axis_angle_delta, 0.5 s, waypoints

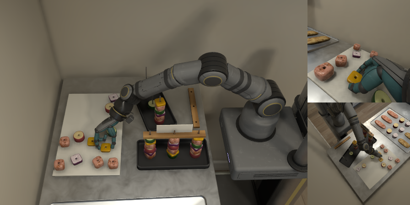R 628 68 23, -3 50 -87, 100 6 0, 22, tips 13 15 105, 13 63 105, 6 36 62. Base. Camera 486 774 1055, -3 -66 -75, -100 3 1

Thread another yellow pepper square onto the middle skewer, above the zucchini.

position: -0.9 -1.2 3.2; rotation: -0.16 0.10 -0.98 0.3; gripper: 0.4; thumb: 0.1 1.5 -0.3; index: 0.2 -1.5 -0.3; middle: 0.0 0.0 -0.4
base: 0.0 0.0 0.0
